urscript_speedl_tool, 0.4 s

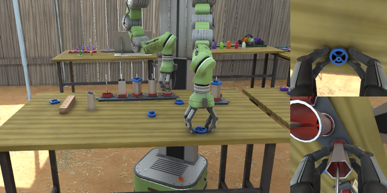R 115 424 1452, 0 100 -1, 47 1 88, 21, tips 18 -18 146, 18 19 146, -18 18 145, -18 -17 145. L 211 462 1011, 0 100 -1, 99 0 13, 51, tips 19 33 146, 18 -34 146, -18 -34 147, -18 34 147. Base. Camera 478, 0 31 95, 100 2 0

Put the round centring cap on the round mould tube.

speedl(in_tool([0.001, -0.002, -0.013, 0.00, 0.00, 0.00]), a=5) # right
rq_move(245) # right
set_thumb([0.003, 0.007, -0.007]) # right
set_index([-0.008, -0.010, -0.008]) # right
set_middle([-0.007, -0.011, -0.010]) # right
set_ring([-0.007, 0.012, -0.011]) # right
speedl(in_tool([0.000, -0.001, 0.001, 0.00, 0.00, 0.00]), a=5) # left
rq_move(151) # left
set_thumb([0.000, 0.000, 0.000]) # left
set_index([0.000, 0.000, 0.000]) # left
set_middle([0.000, 0.000, 0.000]) # left
set_ring([0.000, 0.000, 0.000]) # left
set_base([0.000, 0.000, 0.000])
